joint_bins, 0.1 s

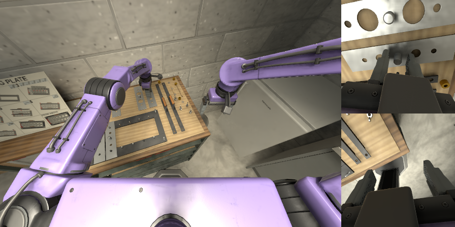R joints 165 16 16 125 -11 -56 45, 407 -196 197, 0 0 -100, 0 -100 0, 94. L joints 100 -10 -1 37 23 -74 118, 664 148 32, 0 0 -100, 100 -3 0, 34. Torso joints 789. Base. Head 0 58. Camera 120 0 631, 53 0 -85, 0 -100 0

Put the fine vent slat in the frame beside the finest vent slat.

128 128 128 128 128 128 128 255 128 128 128 127 128 128 128 93 128 128 128 128 128 128
